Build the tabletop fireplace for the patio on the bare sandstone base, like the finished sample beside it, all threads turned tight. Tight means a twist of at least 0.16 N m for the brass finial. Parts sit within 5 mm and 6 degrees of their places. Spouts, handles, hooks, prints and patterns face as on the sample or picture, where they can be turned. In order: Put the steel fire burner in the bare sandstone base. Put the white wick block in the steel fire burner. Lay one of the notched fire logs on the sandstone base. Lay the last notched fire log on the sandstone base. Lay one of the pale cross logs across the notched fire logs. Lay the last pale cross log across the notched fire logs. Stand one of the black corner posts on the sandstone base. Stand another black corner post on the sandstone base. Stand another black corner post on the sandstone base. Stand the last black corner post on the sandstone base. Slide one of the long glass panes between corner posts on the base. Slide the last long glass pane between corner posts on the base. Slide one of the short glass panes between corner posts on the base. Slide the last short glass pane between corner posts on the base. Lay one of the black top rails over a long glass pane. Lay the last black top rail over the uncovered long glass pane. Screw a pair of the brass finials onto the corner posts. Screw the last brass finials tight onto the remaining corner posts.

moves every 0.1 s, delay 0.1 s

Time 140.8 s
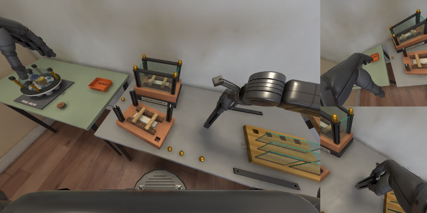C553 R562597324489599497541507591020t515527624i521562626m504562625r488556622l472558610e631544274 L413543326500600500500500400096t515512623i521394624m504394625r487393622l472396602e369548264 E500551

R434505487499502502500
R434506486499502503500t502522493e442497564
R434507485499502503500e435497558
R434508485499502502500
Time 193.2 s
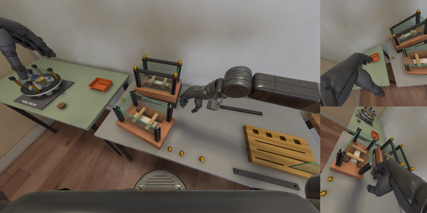C553 R539601327499600500425499566034t515522624i521572625m504571625r487572621l472574609e629550278 L413544326500600500500500400096t515512623i521394624m504394625r487393622l472396602e369548263 E500551

R563503477500511499500
R562504477500511499500
R562504478499511499500
R563505477499512499500
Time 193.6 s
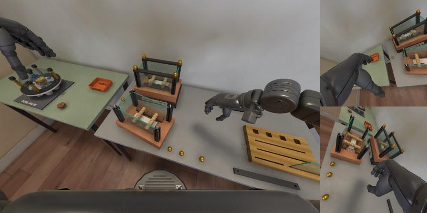C553 R568602316499600501438499578034t515522624i521572625m504571625r487572621l472574609e640551240 L413543326500600500500500400096t515512623i521394624m504394625r487393622l472396602e369548264 E500551

R562505477500512500500
R561506477500512500500e491501435
R561507477499513499500e487502443
R561507477499513499500e484502451
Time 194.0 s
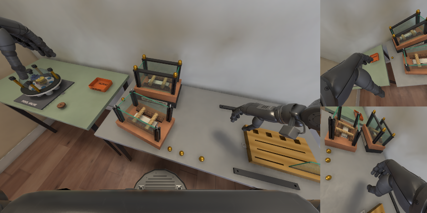C553 R593605307499600501452499588034t515522624i521572625m504571625r487572621l472574609e637551213 L413544326500600500500500400096t515512623i521394624m504394625r487393622l472396602e369548264 E500551

R561508476499513500500e483500455
R560509476500513500500e483502463
R560509477500514499500e484501469 Le501501500
R561510476499515499500e486502476
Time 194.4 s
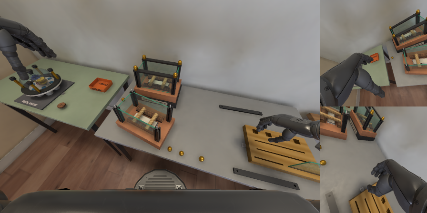C553 R619609296499600501470499595034t515522624i521572625m504571625r487572621l472574609e629552196 L413544326500600500500500400096t515512623i521394624m504394625r487393622l472396602e369549264 E500551

R560510476499514499500e488505481
R560510476500514500500
R559511476500514500500
R560511476500515499500
